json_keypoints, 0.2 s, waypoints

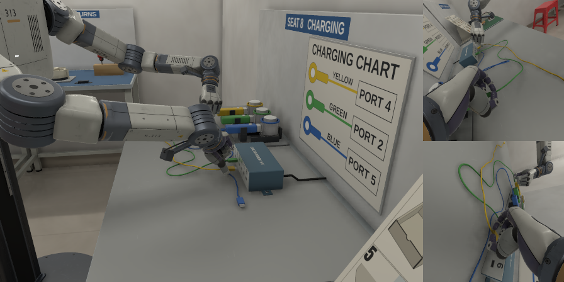R 659 -46 25, 47 18 -86, -30 95 3, 4, tips 17 33 107, 18 60 108, 6 45 62, -10 43 56, -22 42 51. L 550 294 44, -15 -18 -97, -28 95 -14, 0, tips 18 -37 106, 19 -51 108, 7 -45 64, -10 -42 57, -22 -42 51. Base. Camera 711 -848 435, -10 92 -38, 99 11 -1
{"right": {"points": [601.7, -66.9, 128.1, 662.3, -57.5, 24.3, 655.0, -34.2, 25.0], "thumb": [17.1, 33.0, 106.5], "index": [18.1, 59.7, 107.9], "middle": [6.4, 45.1, 62.2], "ring": [-10.3, 43.1, 55.8], "little": [-22.1, 41.9, 50.7]}, "left": {"points": [568.1, 315.8, 160.8, 547.0, 303.2, 42.9, 552.7, 284.2, 45.6], "thumb": [17.8, -37.4, 106.5], "index": [19.4, -50.7, 108.4], "middle": [6.7, -45.0, 64.0], "ring": [-10.2, -42.4, 56.7], "little": [-21.5, -41.9, 51.2]}, "base": [0.0, 0.0, 0.000]}

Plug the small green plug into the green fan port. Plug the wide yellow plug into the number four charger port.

{"right": {"points": [608.4, -63.9, 126.0, 668.3, -52.5, 22.2, 662.2, -33.5, 22.7], "thumb": [17.3, 39.0, 103.6], "index": [19.1, 54.6, 104.9], "middle": [6.5, 44.3, 62.8], "ring": [-9.7, 41.8, 56.4], "little": [-21.7, 41.9, 50.6]}, "left": {"points": [584.5, 315.2, 156.8, 565.6, 303.7, 38.4, 571.0, 284.6, 41.1], "thumb": [19.8, -56.4, 94.3], "index": [23.2, -32.7, 94.3], "middle": [6.7, -45.0, 63.9], "ring": [-10.7, -42.8, 57.2], "little": [-21.0, -42.0, 51.1]}}
